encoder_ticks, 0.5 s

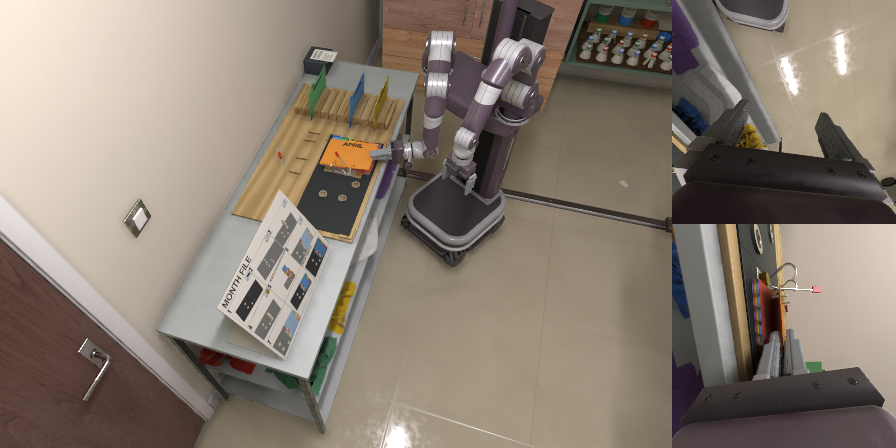R joints -39 54 48 76 79 -85 83, 484 -125 47, 77 -63 -9, 12 1 99, 9. L joints 7 10 38 99 0 33 -7, 403 230 113, 0 0 -100, 0 100 0, 94. Torso joints 685. Base. Camera 1416 864 1482, -34 -47 -81, -75 65 -6
1602,2660,2589,2913,2947,1086,2992,9,2124,2156,2486,3174,2047,2425,1973,94,685,0,0,2048

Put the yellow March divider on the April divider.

1536,2659,2581,2958,3009,1080,3028,10,2124,2153,2492,3170,2047,2426,1973,94,685,0,0,2048
